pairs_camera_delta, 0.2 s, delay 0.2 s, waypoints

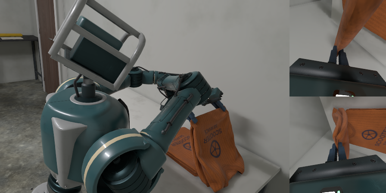R 214 106 964, 59 80 12, -56 30 77, 7. L 393 64 1111, 70 66 27, -56 28 78, 8. Base. Camera 1491, 8 -93 -37

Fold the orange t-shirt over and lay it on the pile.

R: position x=-16 y=+10 z=+23 rotation rx=+4.6 ry=-1.2 rz=+4.2 grip=-1 | L: position x=-17 y=+10 z=+24 rotation rx=+4.5 ry=-1.2 rz=+4.0 grip=-3 | base forward=+0 left=+0 turn_left=+0.0
